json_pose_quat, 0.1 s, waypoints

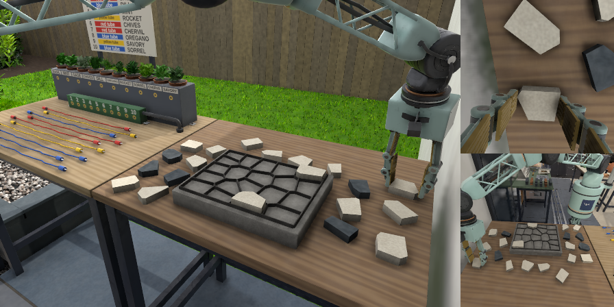R 813 -837 36, 20 -4 -98, 20 98 0, 66. Camera -16 -826 472, 76 48 -44, 53 -85 -2
{"arm": {"position": [0.813, -0.837, 0.036], "rotation": [0.103, 0.100, 0.990, -0.012], "gripper": 0.066}}

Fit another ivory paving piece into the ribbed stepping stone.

{"arm": {"position": [0.813, -0.837, 0.037], "rotation": [0.103, 0.099, 0.990, -0.010], "gripper": 0.056}}
